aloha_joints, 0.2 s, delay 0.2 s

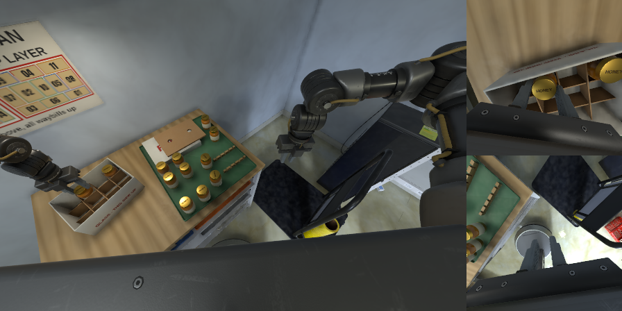R joints 98 37 -107 122 -76 -1 -6, 441 -239 222, 0 0 -100, 0 -100 0, 22. L joints 88 67 -123 73 -57 9 -58, 442 631 96, 0 0 -100, 39 -92 0, 45. Torso joints 820. Base. Head -5 55. Camera 123 -5 725, 57 -5 -82, -8 -100 0
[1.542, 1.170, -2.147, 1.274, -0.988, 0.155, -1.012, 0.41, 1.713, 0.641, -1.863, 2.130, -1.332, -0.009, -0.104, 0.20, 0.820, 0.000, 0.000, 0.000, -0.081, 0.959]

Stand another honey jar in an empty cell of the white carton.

[1.527, 1.164, -2.146, 1.264, -0.975, 0.158, -1.011, 0.31, 1.712, 0.640, -1.863, 2.128, -1.332, -0.008, -0.105, 0.20, 0.820, 0.000, 0.000, 0.000, -0.081, 0.959]
